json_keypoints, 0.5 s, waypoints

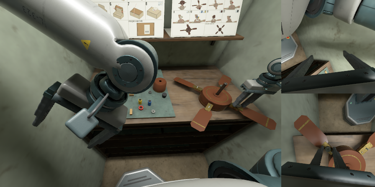R 376 -657 73, -1 0 -100, 30 95 0, 38. L 276 147 290, 2 71 -70, 30 67 68, 128. Base. Camera 132 -19 557, 67 -13 -73, -19 -98 0
{"right": {"points": [376.9, -658.0, 193.2, 367.4, -684.9, 73.1, 384.9, -630.1, 73.3]}, "left": {"points": [274.0, 61.4, 374.0, 298.2, 196.1, 340.3, 254.4, 97.4, 239.1]}, "base": [0.0, 0.0, 0.000]}

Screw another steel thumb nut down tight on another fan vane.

{"right": {"points": [377.2, -658.6, 192.7, 370.6, -686.3, 72.6, 382.1, -629.9, 72.7]}, "left": {"points": [273.9, 61.6, 374.0, 298.1, 196.4, 340.3, 254.3, 97.6, 239.1]}, "base": [-0.2, -0.2, 0.001]}
